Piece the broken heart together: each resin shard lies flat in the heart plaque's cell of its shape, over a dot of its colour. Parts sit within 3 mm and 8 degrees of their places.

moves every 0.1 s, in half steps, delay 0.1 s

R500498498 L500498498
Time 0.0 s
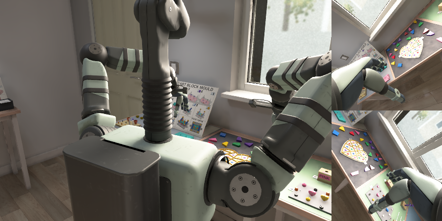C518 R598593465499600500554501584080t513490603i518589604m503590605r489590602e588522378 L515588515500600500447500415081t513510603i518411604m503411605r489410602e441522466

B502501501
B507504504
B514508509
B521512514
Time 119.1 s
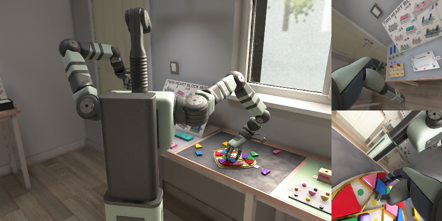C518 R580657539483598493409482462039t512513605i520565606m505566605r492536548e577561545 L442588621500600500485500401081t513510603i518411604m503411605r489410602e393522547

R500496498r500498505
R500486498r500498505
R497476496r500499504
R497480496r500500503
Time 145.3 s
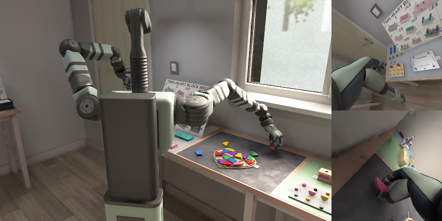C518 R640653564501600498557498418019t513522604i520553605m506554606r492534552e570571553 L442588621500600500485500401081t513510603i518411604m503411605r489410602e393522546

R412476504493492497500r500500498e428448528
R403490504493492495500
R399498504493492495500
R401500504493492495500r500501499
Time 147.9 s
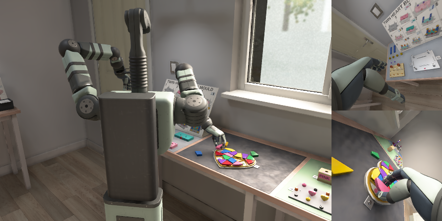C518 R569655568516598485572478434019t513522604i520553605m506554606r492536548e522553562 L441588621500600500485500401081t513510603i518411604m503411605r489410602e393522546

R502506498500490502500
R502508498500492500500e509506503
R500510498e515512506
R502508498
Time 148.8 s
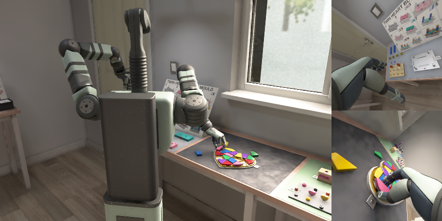C518 R570657568516598486576479438019t513522604i520553605m506554606r492536548e523554563 L441588621500600500485500401081t513510603i518411604m503411605r489410602e393522546

hold
Rt501506499i500498500
Rt500502500i500499500m500499500
Rt500499500i500501500m500501500
hold
Rt500499500i500501500m500501500
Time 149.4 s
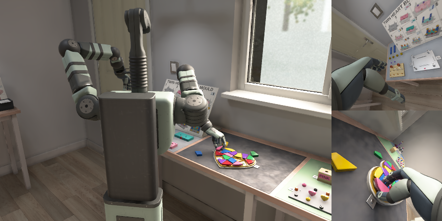C518 R570657568516598486576479438021t513520605i521553605m506555606r492536548e523554563 L441588621500600500485500401081t513510603i518411604m503411605r489410602e393522546

Ri500502500m500501500
Rt500497500i500503500m500503500
Rt500496500i500504500m500504500
Rt500498500i500504500m500505500r500499502
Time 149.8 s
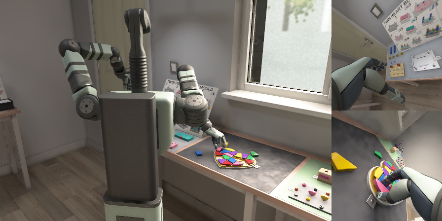C518 R570657568516598486576479438024t513519605i521555605m506556606r492536548e523554563 L441588621500600500485500401081t513510603i518411604m503411605r489410602e393522546

Rt500501500r500499504
Rm500501499r500498505
Ri499501500r500499505
R502498498
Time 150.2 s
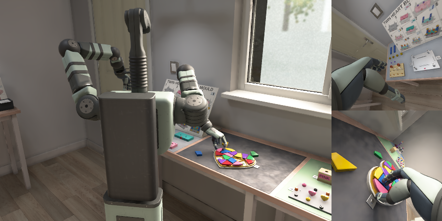C518 R570657568516598486576479438029t513518605i521559605m506560606r492534552e523554563 L441588621500600500485500401081t513510603i518411604m503411605r489410602e393522546

R502488498r500500502
R500478498
R499482496r500500501
hold
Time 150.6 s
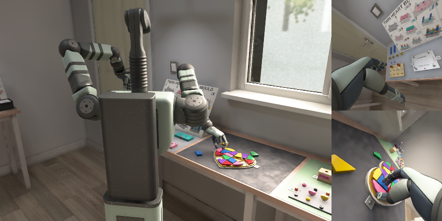C518 R570655568516598486576479438028t513519605i520560605m506560605r492534555e523553562 L441588621500600500485500401081t513510603i518411604m503411605r489410602e393522546

hold
hold
R505482507500490502500t500497500i500503500m499503500
R510468514503476504500t500494500i500507500m499506500
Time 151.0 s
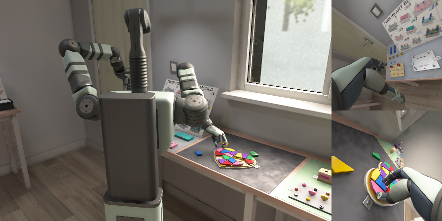C518 R570653569516598486577479440029t513518605i520560605m506560605r492534555e523551561 L441588621500600500485499401081t513510603i518411604m503411605r489410602e393522546

R516474526505462507500t500490500i500510500m500509500e506470487
R520490535506450509500t500489500i500511500m500511500e515480491
R528498546506438511500t500488500i500511500m500512500
R530502550504430512500t500490500i500509500m500510500
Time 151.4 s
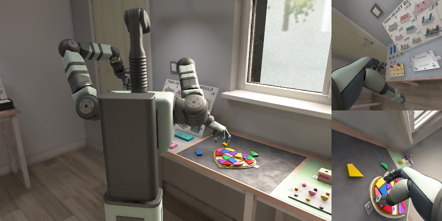C518 R574650577512599495595487471052t513507605i520572606m505572605r492534555e524545559 L441588621500600500485500401081t513510603i518411604m503411605r489410602e393522546

R531510552502430512500
R531518552502430514500
R528522548500436512500
R525522540500446510500
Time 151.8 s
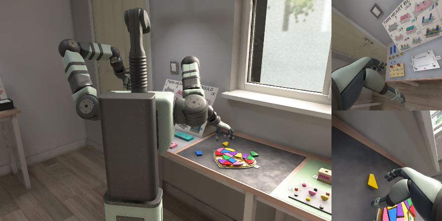C518 R579653587505600499599495515064t513501605i520578606m505578605r492534555e529544558 L441588621500600500485500401081t513510603i518411604m503411605r489410602e393522547

R517520530499460508500
R511518518501474504500
R505510507500488502500
R500502500
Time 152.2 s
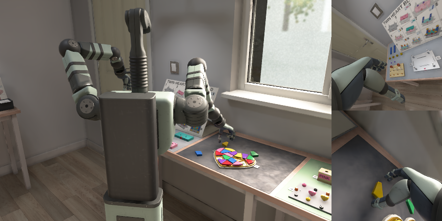C518 R583658593500600499591500541065t513500605i520578606m505578605r492534555e537547559 L442588621500600500485500401081t513510603i518411604m503411605r489410602e393522546

hold
hold
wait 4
R498498498
hold
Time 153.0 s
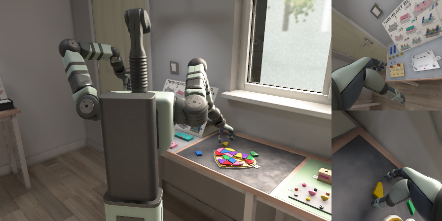C518 R582657593500600499591500540065t513500605i520578606m505578605r492534555e537546559 L441588621500600500485500401081t513510603i518411604m503411605r489410602e393522546

hold
hold
R502510498t500502500i500498500m500496500
R502520498500498500500t500505500i500494500m500493500
R500522498t500509500i500491500m500490500
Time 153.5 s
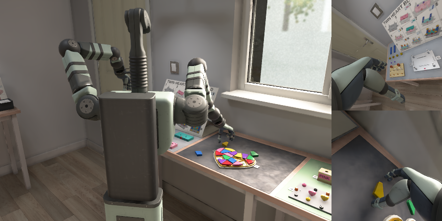C518 R582659593500600499591500541063t513501605i520577606m505577605r492534555e537548560 L441588621500600500485500401081t513510603i518411604m503411605r489410602e393522546

R500518500t500510500i500489500m500489500
R500510498t500510500i500489500m500489500
Rt500510500i500489500m500488500
Rt500510500i500489500m500489500
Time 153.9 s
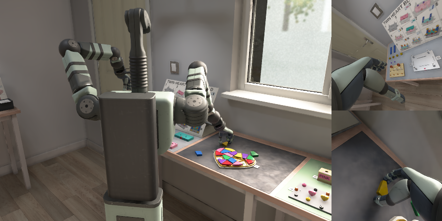C518 R582662593500600499591500541042t513510605i520566606m505565605r492534555e537550561 L441588621500600500485500401081t513510603i518411604m503411605r489410602e393522546

Rt500510500i500494500m500495500
Rt500500499i500497499m500500499
R500496498t500505499i499496499m500499499r500500499
R500482498t501508498i499494498m500497498r500500497
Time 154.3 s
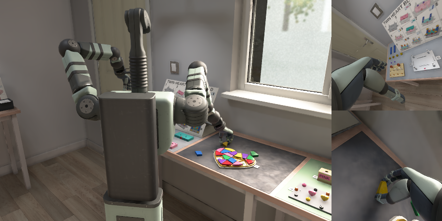C518 R582662593500600499591500541033t513514605i520561606m505558605r492534555e537550561 L441588621500600500485500401081t513510603i518411604m503411605r489410602e393522546

R501466496
R501458484502490498500m500497500
R501458469502476498500m500497500r500500498
R502462449504458497500r500500498
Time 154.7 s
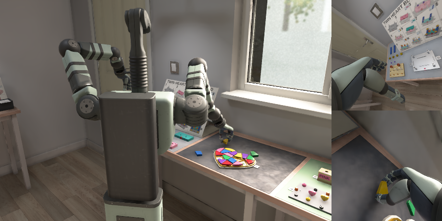C518 R583655591501600500589499546031t513514605i520560605m505557605r492534553e537543557 L441588621500600500485500401081t513510603i518411604m503411605r489410602e393522546

R503466433503446495500r500500498
R504480428503444495500e549470468
R503494433504446497500r500501498e569486466
R504500437506446497500e598496455
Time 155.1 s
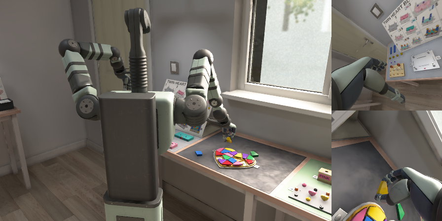C518 R583649578503600503566496575031t513514605i520560605m505557605r492534551e548535549 L441587621500600500485500401081t513510603i518411604m503411605r489410602e393522546

R504500439506448497500
R504498440506448499500
R502500439506446499500r500501499
R502500429508440499500
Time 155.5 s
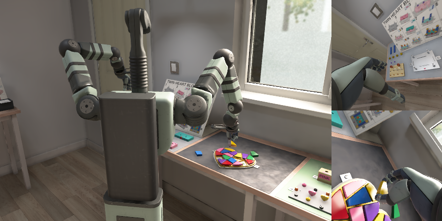C518 R584650567503600507538493592031t513514605i520560605m505557605r492535549e567536539 L442588621500600500485499401081t513510603i518411604m503411605r489410602e393522546

R503498418510430498500
R503506420510430498500
R504516428508438499500
R503520445506454499500
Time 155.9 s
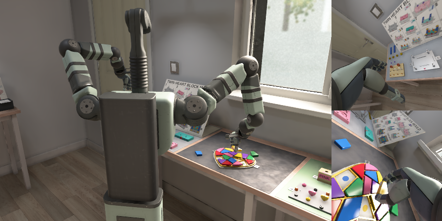C518 R585650551498599513492487599031t513514605i520560605m505557605r492536548e585542521 L442587621500600500485500401081t513510603i518411604m503411605r489410602e393522547

R500520462504468499500
R499512480502482500500
R499504492
hold
